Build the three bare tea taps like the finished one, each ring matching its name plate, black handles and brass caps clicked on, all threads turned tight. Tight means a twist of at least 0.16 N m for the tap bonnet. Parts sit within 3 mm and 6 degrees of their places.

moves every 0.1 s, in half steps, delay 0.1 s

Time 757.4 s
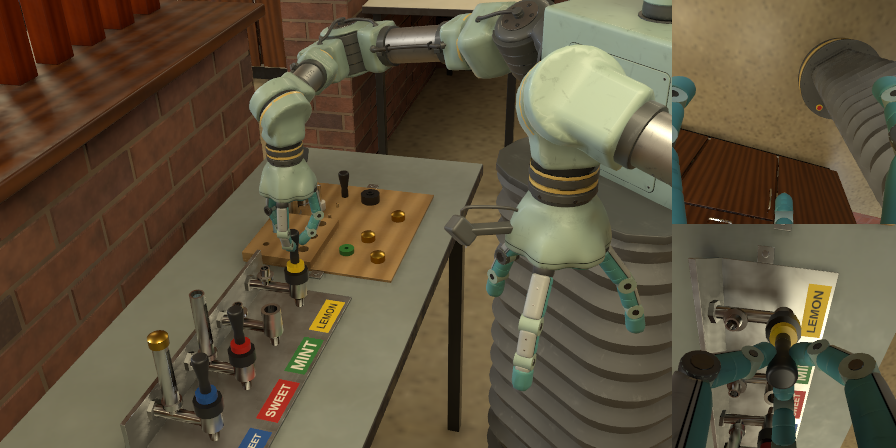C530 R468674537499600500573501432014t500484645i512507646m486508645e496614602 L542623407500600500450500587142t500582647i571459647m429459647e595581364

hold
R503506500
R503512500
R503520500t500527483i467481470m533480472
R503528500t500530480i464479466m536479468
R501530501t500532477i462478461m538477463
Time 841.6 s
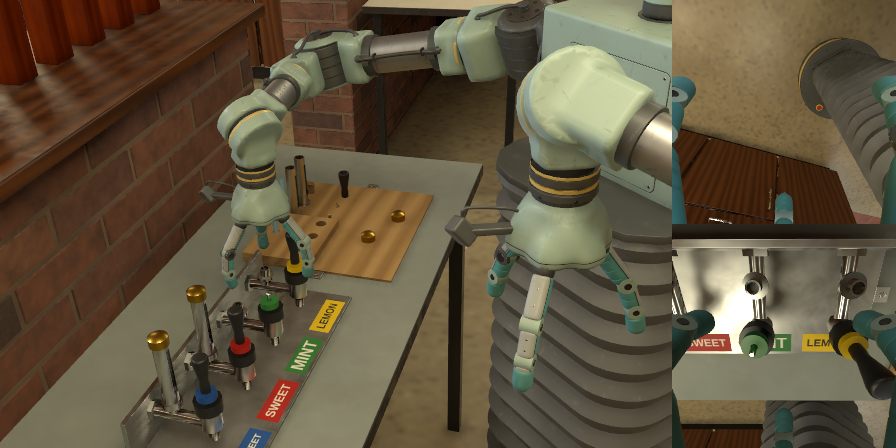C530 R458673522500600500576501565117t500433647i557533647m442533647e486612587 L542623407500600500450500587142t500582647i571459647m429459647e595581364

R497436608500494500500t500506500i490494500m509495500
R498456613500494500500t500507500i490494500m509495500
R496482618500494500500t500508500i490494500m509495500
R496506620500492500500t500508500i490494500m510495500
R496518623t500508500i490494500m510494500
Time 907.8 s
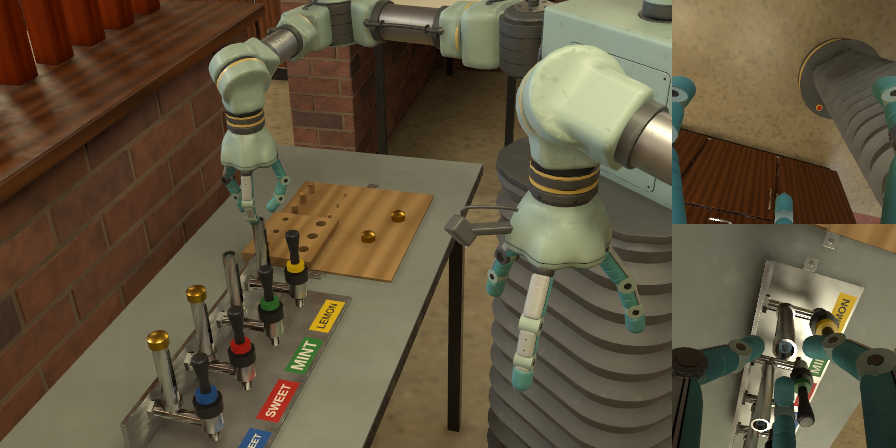C530 R453661542499600502583502444037t500473647i522513646m477513647e493598600 L542623407500600500450500587142t500582647i571459647m429459647e595581364

Ri501501501m499500500
Rt500492503i507504503m493504502
Rt500474505i523513505m477513504
Rt500458503i538522503m462522503
Rt500457498i541524498m459524498
Rt500467495i530517495m470517495
hold
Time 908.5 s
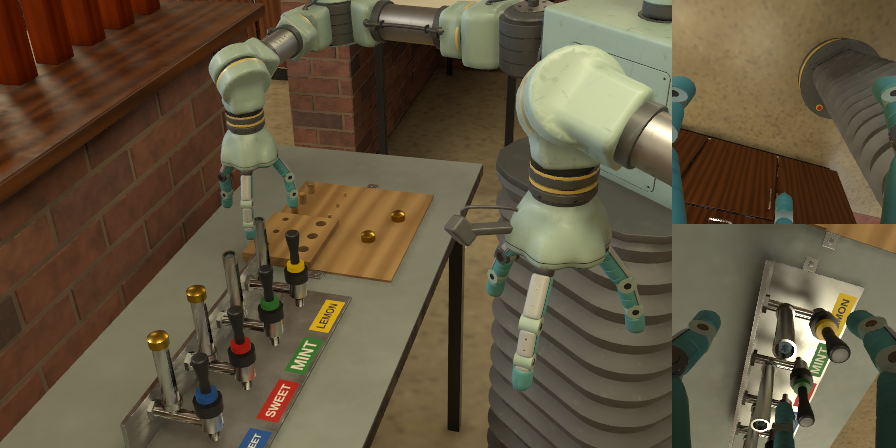C530 R453661542499600502583502444125t500430650i561535650m439535650e493598600 L542623407500600500450500587142t500582647i571459647m429459647e595581364

hold
hold
hold
R513492510500496500500t500506500i497498500m504498500
R525486523500490500500t500513500i490494500m511494500
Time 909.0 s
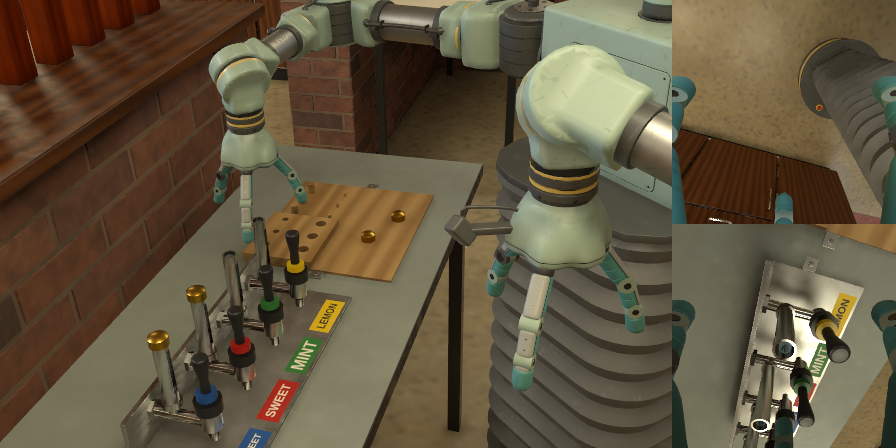C530 R453661542499600502583502444142t500418647i571541647m429541647e493598600 L542623407500600500450500587142t500582647i571459647m429459647e595581364

R545490548500480500500
R564498569499472499500t500509499i491495499m510494499
R582514585499464499500t500506500i491495500m510494500
R589526592499460499500t500505500i490495500m510494500
R587548591499460499500t500506500i490494500m511494500
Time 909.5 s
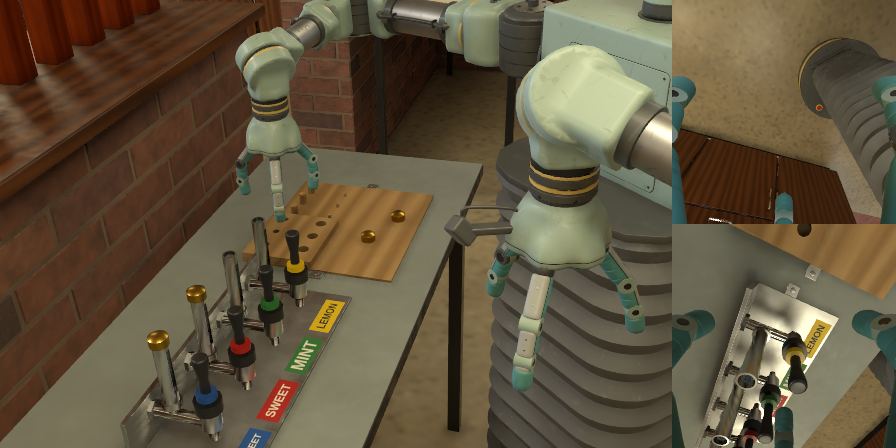C530 R464661554499600501591502459115t500433647i557532647m445532647e502598611 L542623407500600500450500587142t500582647i571459647m429459647e595581364

R582564585499462499500t500506500i490495500m510494500
R577578581500466497500t500507500i490495500m510494500
R577582578500466500500t500508500i490494500m511494499
R577584578500466500500t500509500i490494498m510494495
R577584578500466500500t500509500i490494494m510494491e567492533
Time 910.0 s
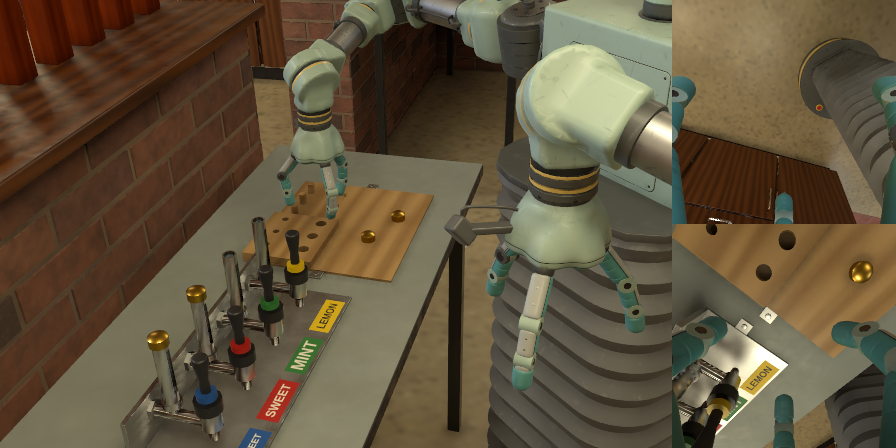C530 R481676573499600501599501485085t500444647i542524647m460523646e521597625 L541623407500600500450500587142t500582647i571459647m429459647e595581364

R576586577499466499500t500509499i490494489m511493487e560494527 Le503494500
R573586577499468499500t500509499i489494488m510494491
R567580572500470500500t500512493i492495491m504498494
R561572563500474500500t500512490i497498495m503499498
R542560543500480500500t500513487i498499498
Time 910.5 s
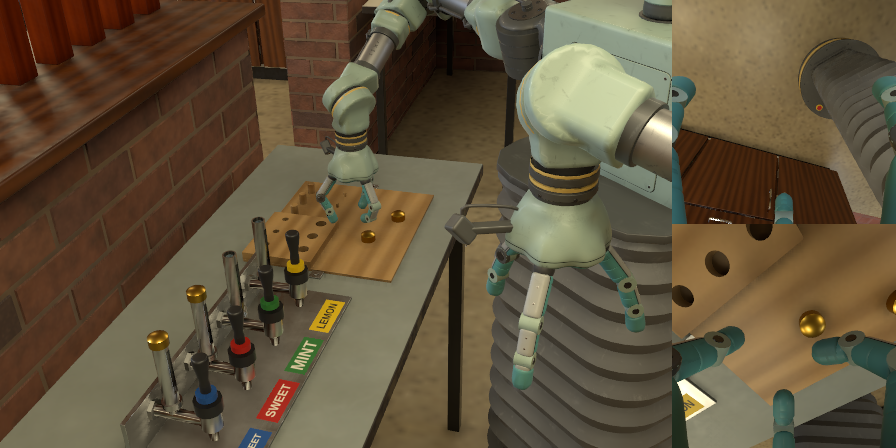C530 R495695589500600500600500510052t500459643i527515633m474515633e534595631 L542623407500600500450500587142t500582647i571459647m429459647e595580365

R526550525t500510493i497499499m502499499
R513532510t500507500i491495496m509495496
Rt500497502i499499500m500499500
Rt500499498
Rt500500496i504502502m496502502
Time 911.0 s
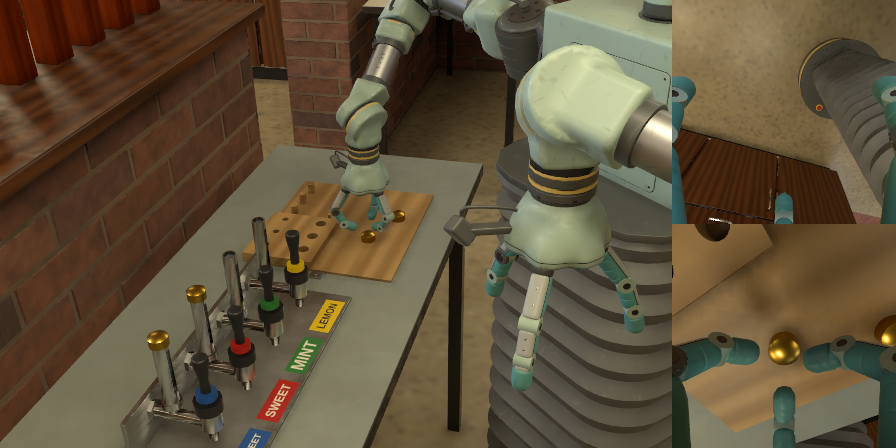C530 R500704594500600500599500516038t500469636i522513631m478513631e534595631 L541623407500600500450500587142t500582647i571459647m429459647e595580365

Rt500503497i496498498m504498498
R501498499i501501500m499501500
R501510499t500503499i494497497m506497497
R501524499t500500501i503502501m497502501
R501538499t500499500
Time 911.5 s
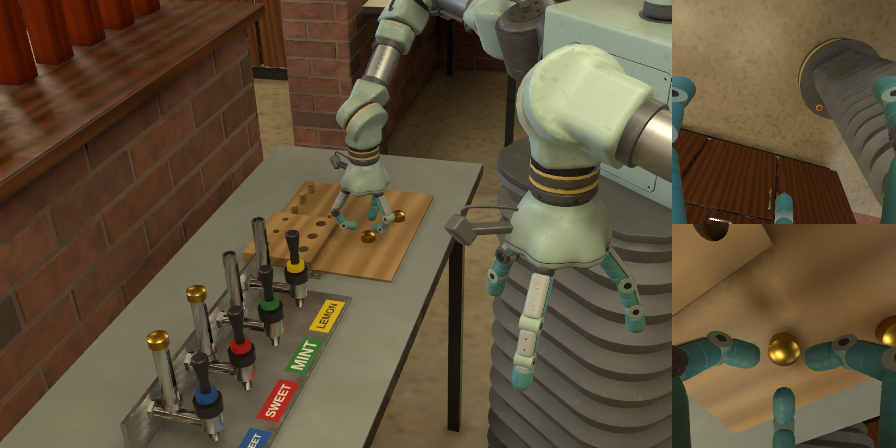C530 R500704594500600500599500516036t500472632i521513631m478513631e533595631 L542623407500600500450500587142t500582647i571459647m429459647e595580365

R501542499i504502502m496502502
R503532500
hold
hold
hold
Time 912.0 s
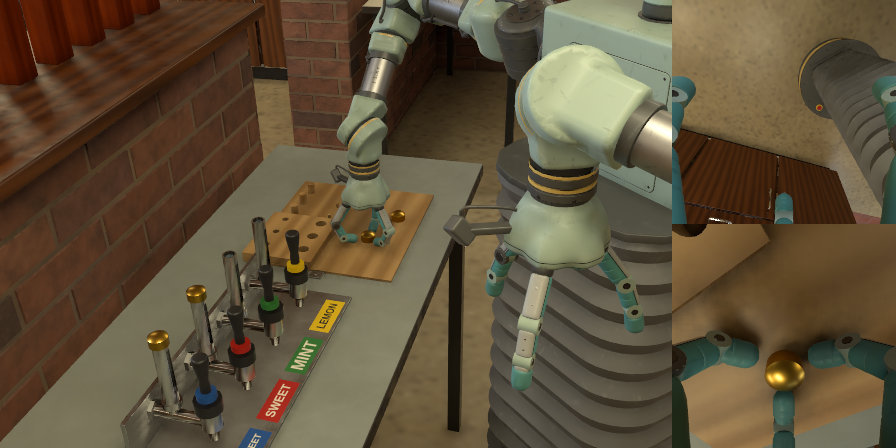C530 R499711594500600500599500516042t500471632i525514632m475514632e528598628 L541623407500600500450500587142t500582647i571459647m429459647e595580365

hold
Rt500505500i497498500m504498500
Rt500506500i496498500
Ri496498500m504498500
Rt500504500i496498500m504498500
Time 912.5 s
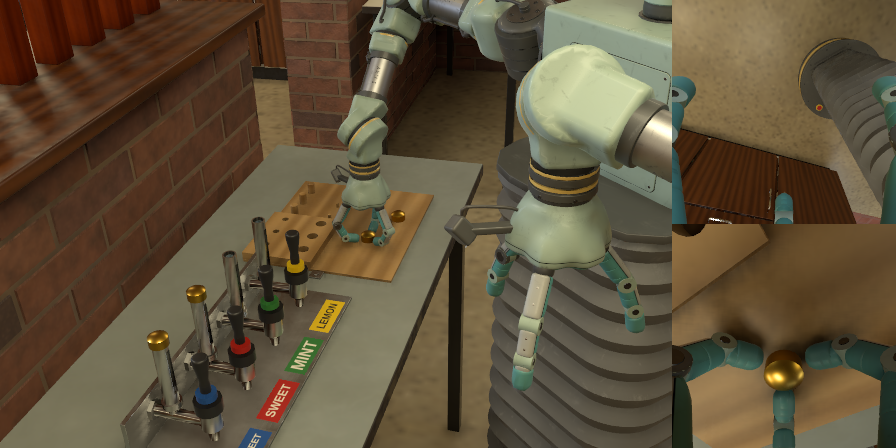C530 R500711594500600500599500516035t500475632i522513632m478513632e528598628 L542623407500600500450500587142t500582647i571459647m429459647e595580365

Ri496498500m504498500
Rt500502500i496498500m504498500
Rt500503500i496498500m504498500
Rt500503500i496497500m500499500
Rt500500499i498499499m502499499
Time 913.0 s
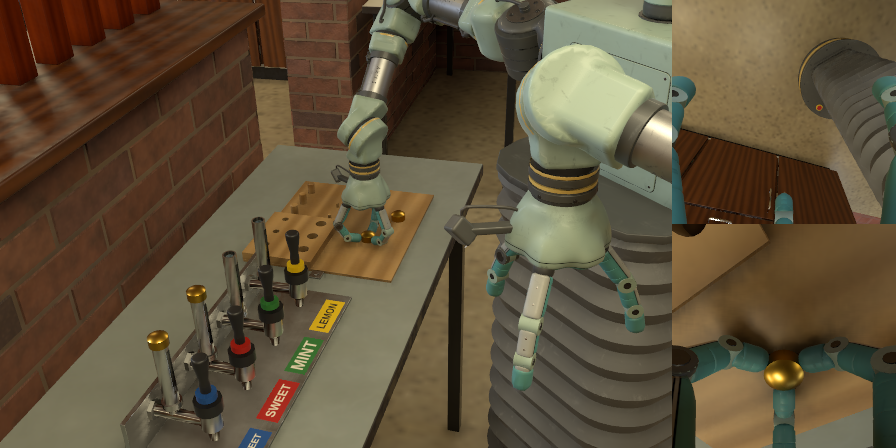C530 R500711594500600500599500516026t500479633i518511633m482511633e528598628 L542623407500600500450500587142t500582647i571459647m429459647e595580365

Rt500502498i494497496m506496496
Rt500505496i491495493m511494493
Rt500505497i493496495m508496495
R501494499m507497496
R500480494500498500500
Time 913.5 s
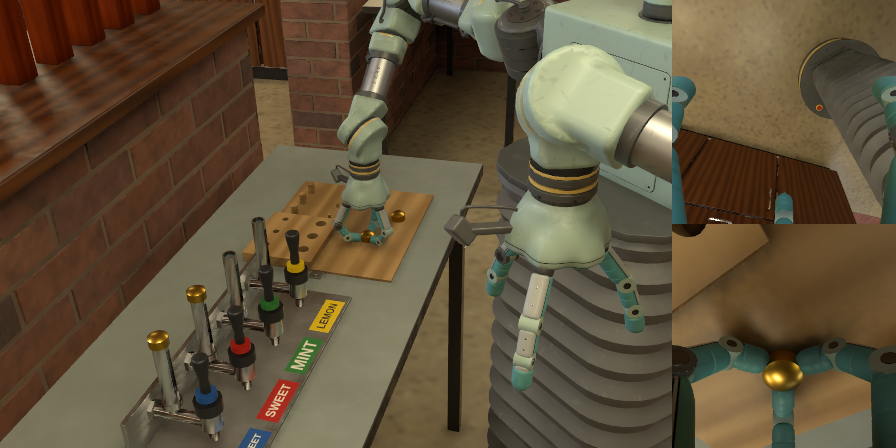C530 R500711594500600500599500516024t500479632i517510631m483509632e528598628 L541623407500600500450500587142t500582647i571459647m429459647e595580365

R494462486
R481442468497496503500m507497496
R466428451496494502500i493496496
R454418435494492503500m508496496
R447412425494492503500
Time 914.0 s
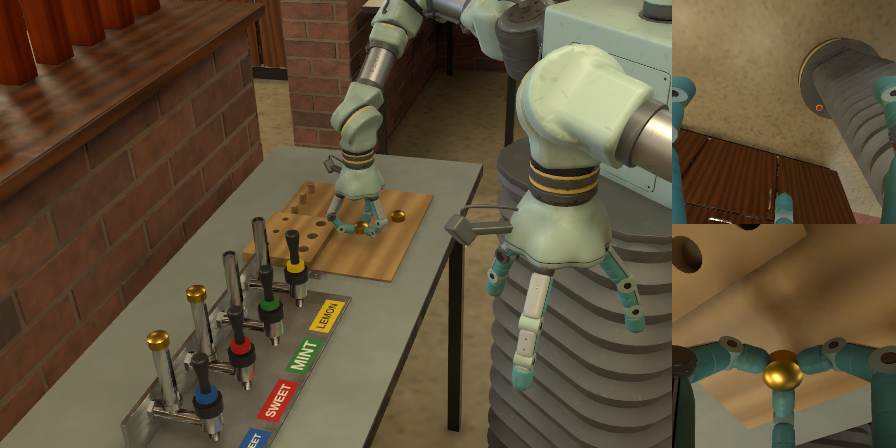C530 R496702589499600499598501519024t500479632i517510631m483509632e530596630 L542623407500600500450500587142t500582647i571459647m429459647e595580365

R444410420494492503500t500505498
R442410418494492503500t500505497m508496495
R443410421494492503500t500506497i492495495m509495495
R444412420493492502500i491495494m510495494
R444412420493492502500
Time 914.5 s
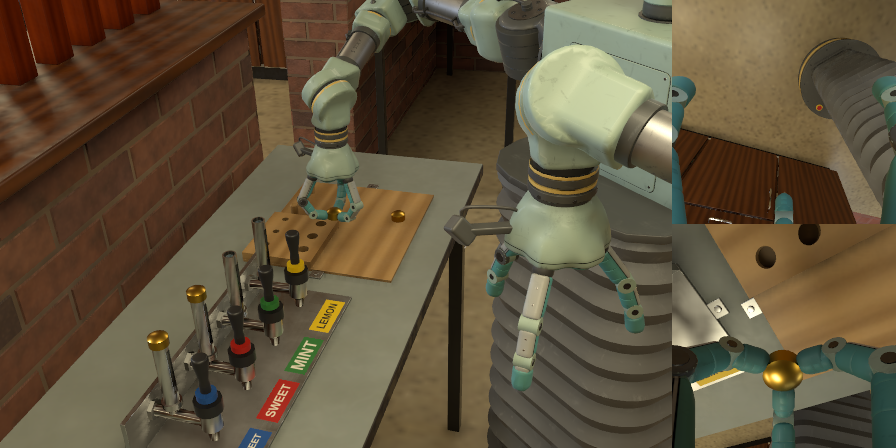C530 R483683571498600494597504524024t500479631i517509632m483509632e525597627 L541623407500600500450500587142t500582647i571459647m429459647e595580365

R442412418494492503500
R441412417494490503500
R441416417493492504500
R438428411493490504500e423496444 Le500500500
R434444407493490504500
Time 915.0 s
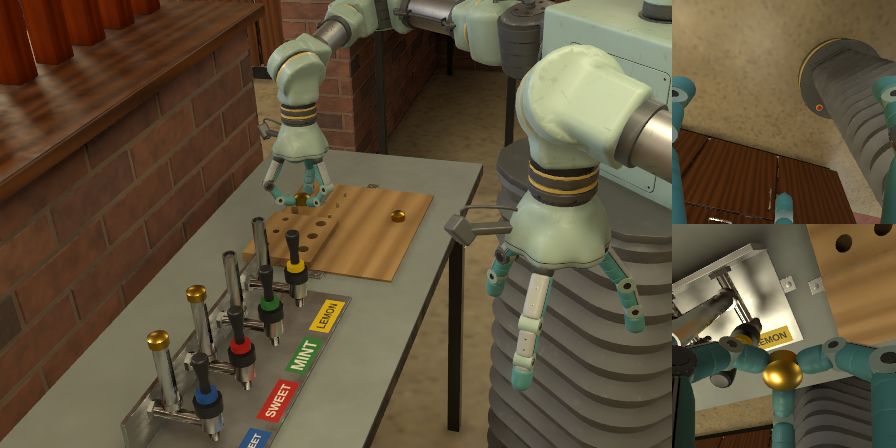C530 R471666554496599489595507530024t500479631i517509631m483509632e513598620 L541623407500600500450500587142t500582647i571459647m429459647e595580365

R428462402493490504500
R426476397493490504500
R423486395492490506500
R426490395492488506500
R432494403492490506500
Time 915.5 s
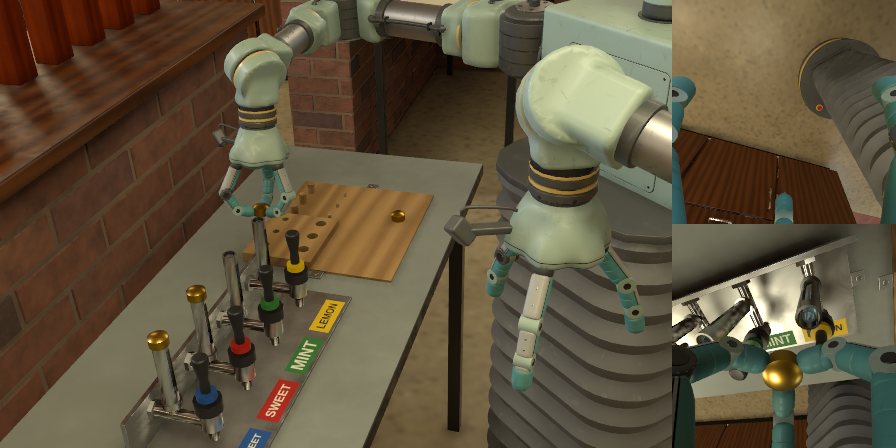C530 R455659532495599484592511537024t500479631i517509631m483509632e496597604 L541623407500600500450500587142t500582647i571459647m429459647e595580365

R442498415495492506500
R459510442496494504500
R478522465
R493520487
R500510497
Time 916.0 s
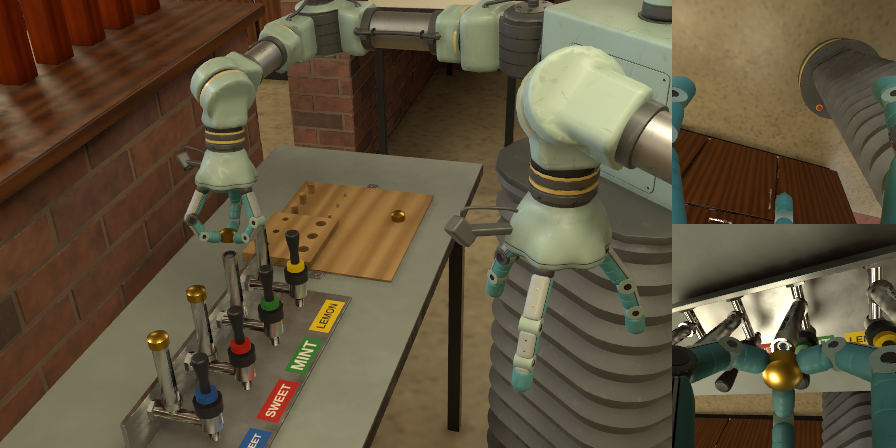C530 R444662517493598480590515541024t500479631i517509631m483509632e486599590 L542623407500600500450500587142t500582647i571459647m429459647e595580365

hold
hold
hold
R503508500
R504518498
R503522500
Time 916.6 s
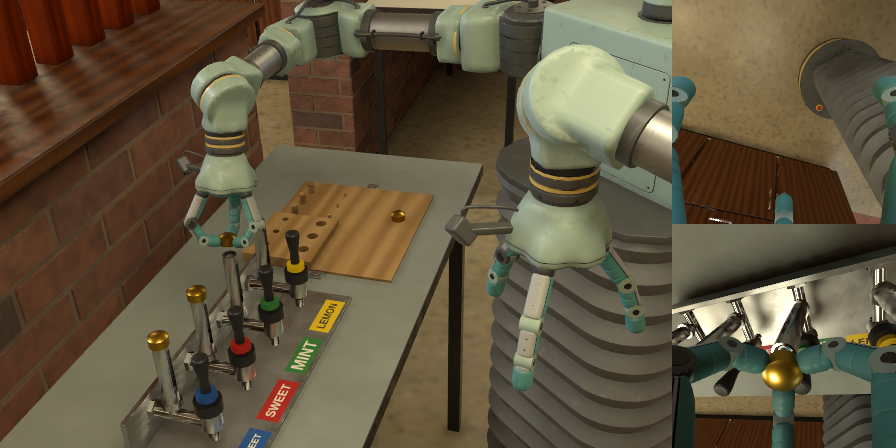C530 R444663517493598480590515541024t500479631i517509631m483509632e486600589 L542623407500600500450500587142t500582647i571459647m429459647e595580365

R503516500
hold
R503500497
R503498494
R500498492
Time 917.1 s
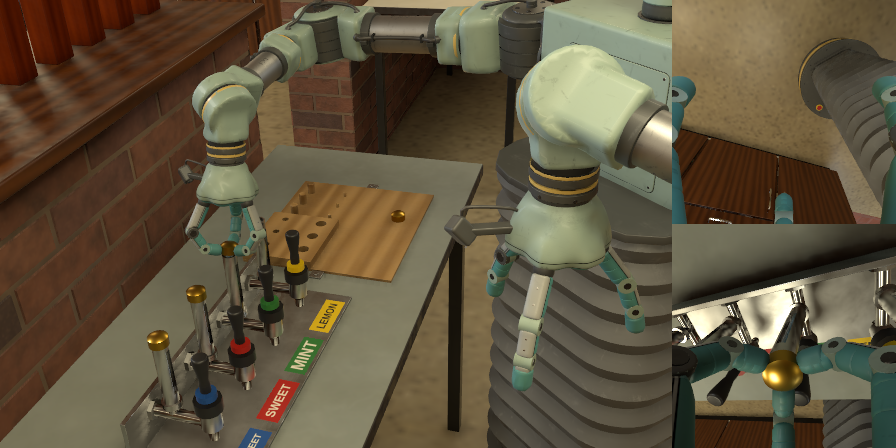C530 R444666517493598480590515541024t500479631i517509631m483509632e486602589 L542623407500600500450500587142t500582647i571459647m429459647e595580365

R500500492510500498500
R500500494520500494500
R501500496529500489500
R503502497534500488500
R503504500525500491500
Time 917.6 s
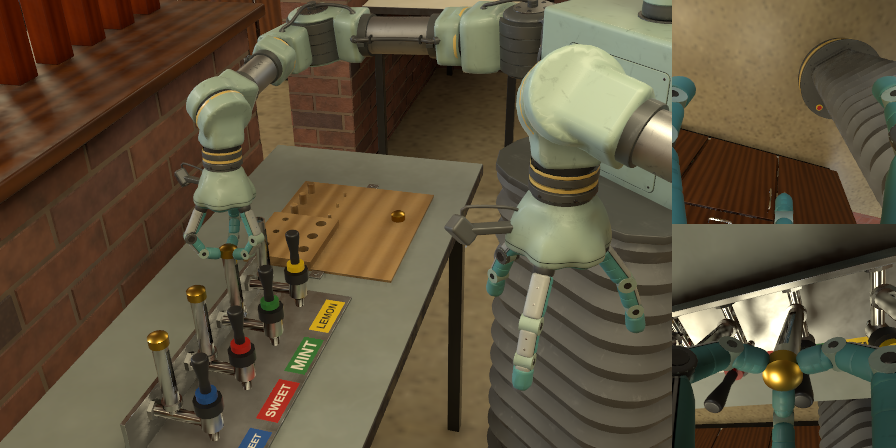C530 R444667516496599488590509542024t500479631i517509631m483509632e483601583 L542623407500600500450500587142t500582647i571459647m429459647e595580365

R504504501515500495500
R503502503
R503500503
hold
hold
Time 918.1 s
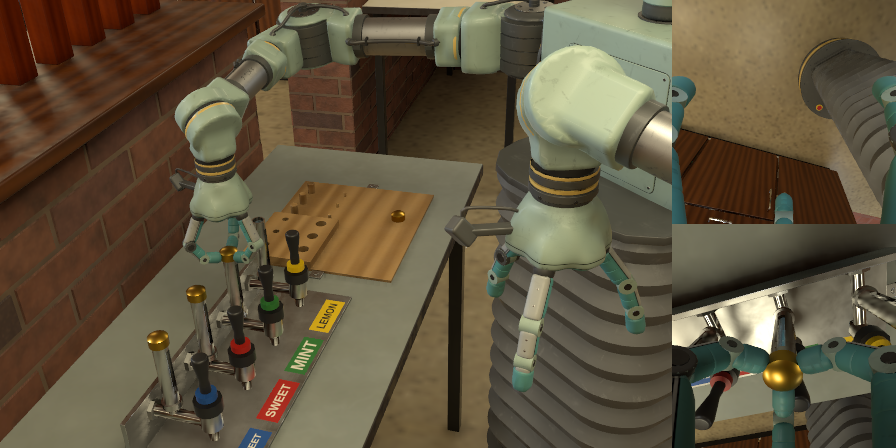C530 R444668516500600500590500543024t500479631i517509631m483509632e480599577 L542623407500600500450500587142t500582647i571459647m429459647e595580365

hold
hold
hold
R503500500t500512493i484491489m516491488
R503502500t500519487i475486479m524486478
